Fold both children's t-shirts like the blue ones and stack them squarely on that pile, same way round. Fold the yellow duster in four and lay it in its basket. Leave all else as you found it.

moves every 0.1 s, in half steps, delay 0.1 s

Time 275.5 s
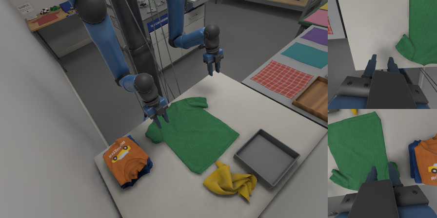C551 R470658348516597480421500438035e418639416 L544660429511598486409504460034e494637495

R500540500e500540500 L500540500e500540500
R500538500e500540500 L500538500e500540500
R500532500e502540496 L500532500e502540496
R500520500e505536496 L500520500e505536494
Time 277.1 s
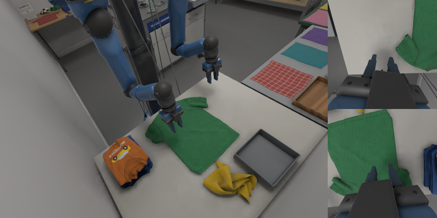C551 R488670349513597481421498438035e428651407 L542673427508599488410502456034e496651493

R584504503503500504500 L489508490500494504500
R581506504 L489510490500494504500
R579508505502500501500 L489512490502494505500
R574508505504500502500 L489512492502494505500
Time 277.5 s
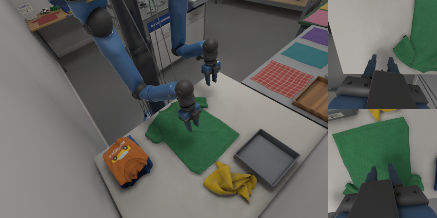C551 R507671349511598482421497439035e441648400 L540675425506599489412500452034e497651492

R571508506503500504500 L489512490502492505500
R570510505 L489512490503492504500
R568510504501498503500 L487512491503494504500
R565512505503498504500 L487514491502494505500
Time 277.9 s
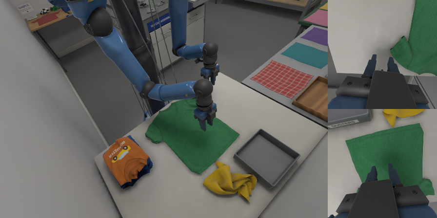C551 R523673350508598484421497439035e453644395 L537677423503600491415498447034e498651491

R563514506504500502500 L489516490502494505500
R560514506504500502500 L489518490502494505500
R558514505503500504500 L488518489502494505500
R556516505 L488518489502494505500
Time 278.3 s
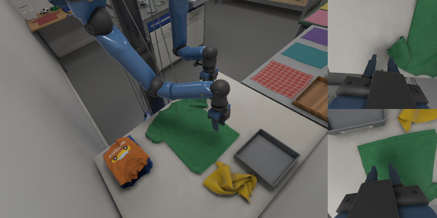C551 R537677351505599486422496438035e464637392 L535681421500600493418496443034e499651490

R554518505502500501500 L488518489501494503500
R551522506503500504500 L487522491501494503500
R548528507503500504500 L487524491503496504500
R544540507504500502500 L487528491
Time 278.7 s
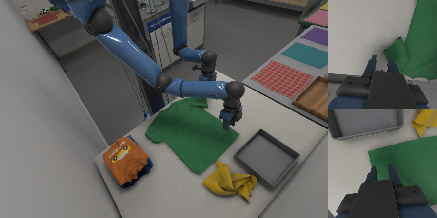C551 R550681351502599488422494438035e475629390 L532686418497600494421494439034e500651490

R536550505504500502500 L489528490502500501500
R526546502 L490526493
R519534503503500499500 L494518495502500501500
R508518502 L496510498
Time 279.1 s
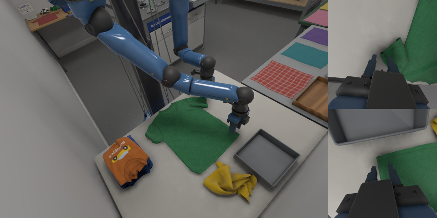C551 R558691352500600490422494438035e485619388 L529692416496600496421495438034e500651490

R502504501 L498502499
hold
hold
R500502500 L500502500
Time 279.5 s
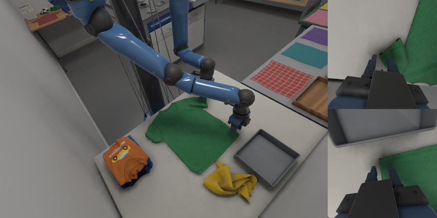C551 R559693353501600491422495438035e487617387 L529693416496600497421495438034e501651490

R500512500 L500510500
R502522501 L502520501
R502526501 L503526499
R502524501 L503522499
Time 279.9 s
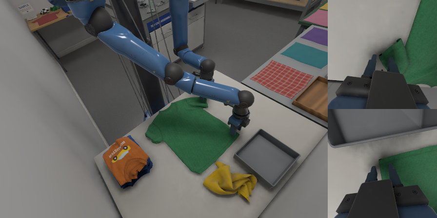C551 R559696353501600491422495438035e488615386 L529696416496600497421495438034e500651490

R502514501 L500512500
R502500501 L500504500
hold
R498502499
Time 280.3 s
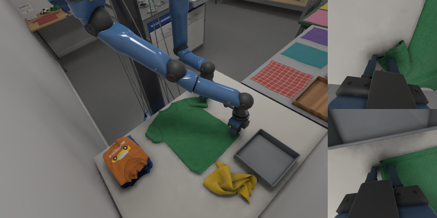C551 R560699353501600491422495438035e490611386 L529699416496600497421495438034e500651490

R500504500 L500502500
R498504499500500500495 L500502500500500500496
R496504498 L498502499
R495504497500500500490 L497502496500500500491
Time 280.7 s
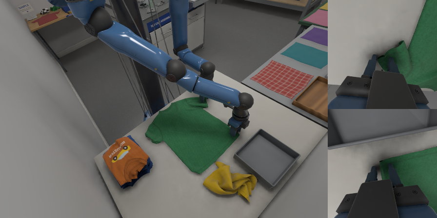C551 R560699353501600491422495438035e490611386 L529699416496600497421495438034e500651490

R496504495 L496502495
R494506495500500500493 L495502497500500500492
R494506495 L495502497
R493504496500500500496 L495504497502500501496
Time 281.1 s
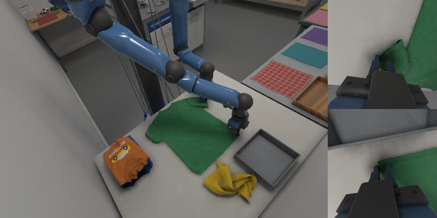C551 R559699352501600491422495438018e489613385 L528699415496600496422494438018e501651490

R493506496 L496504495
R494506495500500500495 L496504495501500498495
R492506494 L494504495
R493506496500500500497 L495504497500500500497
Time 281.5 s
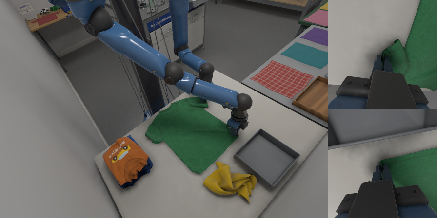C551 R558699351501600491422495438008e488615386 L527699414496600497422495438008e501651490

R493506496 L495504497
R494506495 L496506495
hold
L498504499
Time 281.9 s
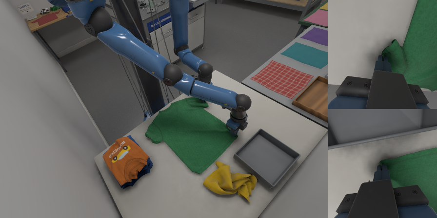C551 R557699351501600491422495438003e486617386 L526699414496600496422495438004e501651490

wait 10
L498506499
hold
L500504500
hold
hold
hold
hold
L500506500
hold
hold
L500504500
hold
hold
hold
L500506500
hold
hold
L500504500
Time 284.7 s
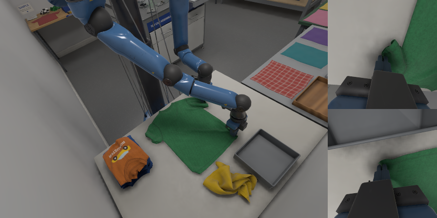C551 R557699350501600491422495438003e486617386 L526699414496600496422495438004e501651490

hold
hold
L500506500
hold
hold
L500504500
hold
hold
L500506500
hold
hold
L500504500
hold
hold
L500506500
hold
hold
L500504500
hold
L500506500
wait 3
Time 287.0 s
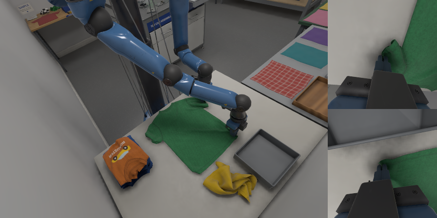C551 R557699350501600491422495438003e486617386 L526699414496600496422495438004e501651490

L500504500
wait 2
R496500498503500499500 L498494499499500502500
R496492498504500497500 L496484498498502504500
R496484495505502494500 L492472494498502504500
R493476496507502490500 L489464490497500505500
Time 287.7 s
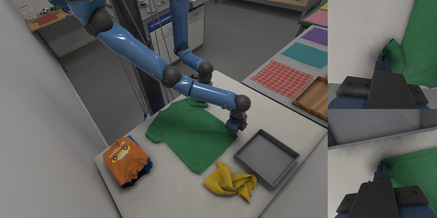C551 R556698350503600493422498438003e485618386 L526697413495600496421493439004e501651490

R491472495508500489500 L486460488496500507500
R491474495508498489500 L484460487495500506500
R492476494509500491500 L479464484495500506500
R489478490509500491500 L474468480496500507500
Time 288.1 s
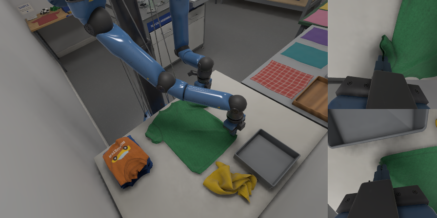C551 R554692349511599499422508438003e478625385 L522688411490599492422487439004e502652488

R489480487507500490500 L472470476496500507500
R486484488507500490500 L469472473495500504500
R485484490509500491500 L466476473495500504500
R483486489509500491500 L466482473495500506500
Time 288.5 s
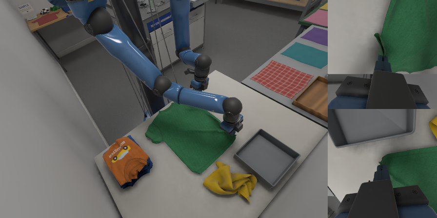C551 R552687347518598505423518439003e472629384 L516681405486598489422482440004e504652484

R484488487507500490500 L467486472495500506500
R484492487507500490500 L466488471496500507500
R484494487507500490500 L464490470497500505500
R485496485507500490500 L464494470495500504500
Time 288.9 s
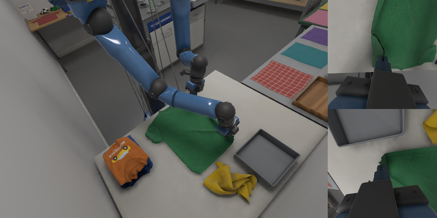C551 R548685344526596511425527440003e467632382 L508678399481597486423477440004e505652480

R484500487507500490500 L463498472
R484502487507500490500 L463502472
R484502487509500491500 L464506470
R484504487509500491500 L464508470
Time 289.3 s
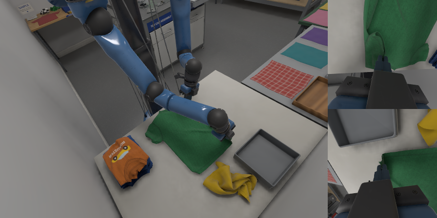C551 R545685341533593516427536442003e463634381 L499678393480597485424475440004e505652476

R486506488507500490500 L466510471500500500500
R486508488507500490500 L466516473504500497500
R486510488510500489500 L468520474505500494500
R487516491510500489500 L468526474506500492500
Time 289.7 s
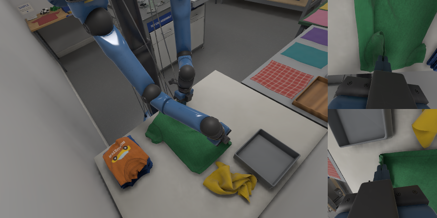C551 R541687338540589522430545445003e459636379 L492681386482597487423478440004e504651470

R489520492508500489500 L474532477506500492500
R492522494508500489500 L481534484506500492500
R494522495510500489500 L486536488506500492500
R495520497510500489500 L489536492506500492500
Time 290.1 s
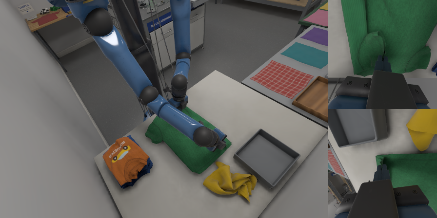C551 R539691337547583528434555448003e456636377 L486689382488599492422486439004e503650464

R496516498507500490500 L493530496504500493500
R498514499504500493500 L496522498502500496500
R500508500 L498512499501500498500
hold
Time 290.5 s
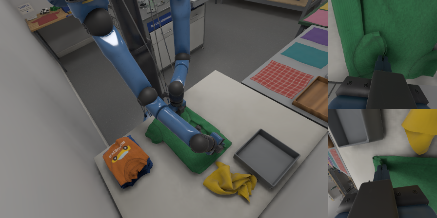C551 R538695336553579532438561451003e454636376 L485695381493600495422491439004e502650462

hold
hold
hold
R496498495
R492498494 L498500499
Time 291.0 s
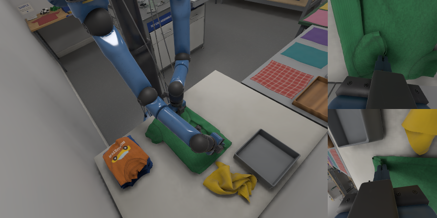C551 R538695336553579532438561451003e454636376 L485695381493600495421491439004e502650462

R490498493
R490498493 L496500498
R490498493
R492498494 L498498499
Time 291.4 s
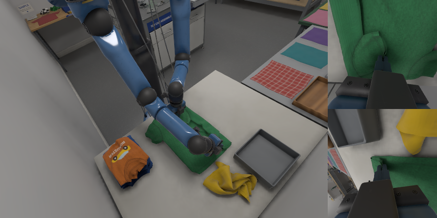C551 R536695334553579532438561451003e454636375 L484695381493600495421491439004e501650461

R495498497 L498498499
R498498499
hold
hold
R500500500500500500508 L500500500500500500508
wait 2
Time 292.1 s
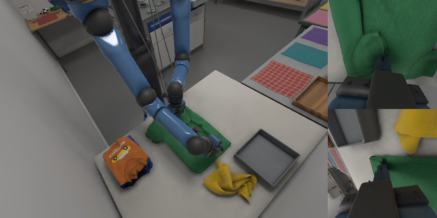C551 R535695334553579532438561451003e453636375 L484695380493600495422491439004e501650461

hold
hold
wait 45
R500498500500500500512 L498500499500500500511
R500496500 L494500495
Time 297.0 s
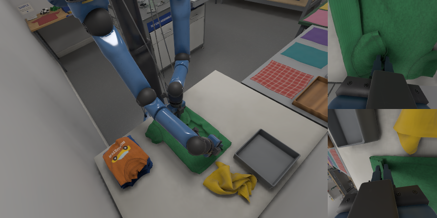C551 R535694334553579532438561451011e453636375 L484695380493600495422491439012e501650461

R500496500 L490498493
R500496500 L490498493
L494500495
L496500498
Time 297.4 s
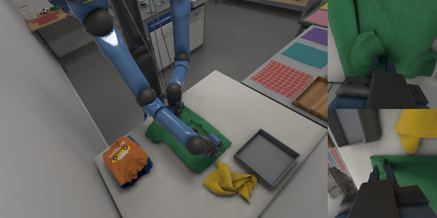C551 R535694334553579532438561451023e453636375 L482695379493600495421491439023e501649460

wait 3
L500500500
hold
hold
R490498493 L490500493498500504500
R479496484 L481498484495500504500
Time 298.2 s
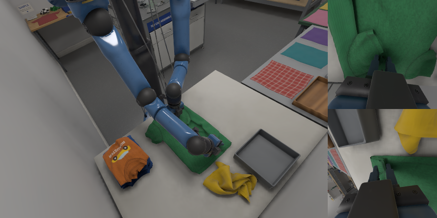C551 R535694334553579532438561451023e453636375 L482695379493600495421491439023e501649459

R470490475 L475498478492500507500
R464482470 L471496478487498507500
R459470470496500503500 L481492485487498504500
R458462472490502506500 L492484494487500502500
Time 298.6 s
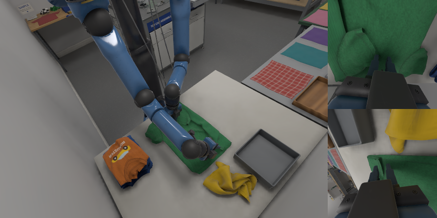C551 R529691329553579532438561451023e450637373 L477695374488599489423484439023e500649458

R454460476484502510500 L501474498489500499500
R451460481480502512500 L508468502491498495500
R451464486478502511500 L512468504492498494500
R453472491481500510503 L514472503494500495503
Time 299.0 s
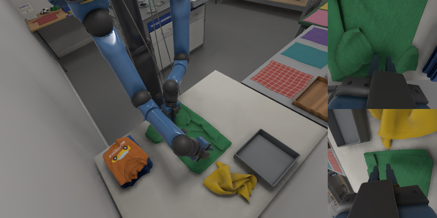C551 R519683323547585522434551445023e446640376 L476690374489597480423479440023e500650461

R456478497484500510500 L523476508497500494500
R459482501485502508506 L534480513499498493504
R457486505487502507500 L547482518499498493500
R455488508490502506503 L556484522499500493500
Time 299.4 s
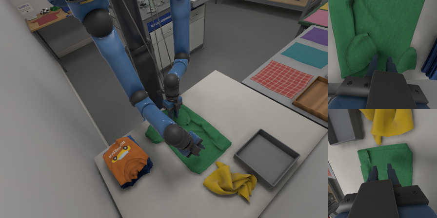C551 R508677322541591509430538440029e441643382 L481684375494597477422481440027e501650463

R454488510488502505500 L564484524499500493500
R454488514487502507503 L572486526500500491504
R455490517487502507500 L575486525500498491500
R456492520487502507500 L575488525499498493500
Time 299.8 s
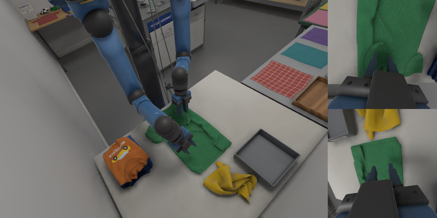C551 R498675325537593500427529438035e436647388 L496681380499597476421485440031e503651469

R458492525488502505500 L573488520499500493500
R460492529488502505505 L568490513500500491503
R462494530489502508500 L561490505500498491500
R465494532489502508500 L554490496499498493500
